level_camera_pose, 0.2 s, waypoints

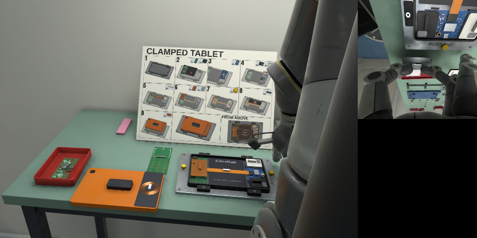R 293 441 532, 25 97 2, 11 -4 99, 16, tips 0 -22 158, 30 110 169, 0 17 160, -30 107 171. Base. Camera 476, 1 46 89, 100 -2 0
R573610383525597502511496599016t500500500i500500500m500500500r500500500 B500500500

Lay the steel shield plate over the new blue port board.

R569604387525597501511496599001t500507496i500498501m500488494r500501499
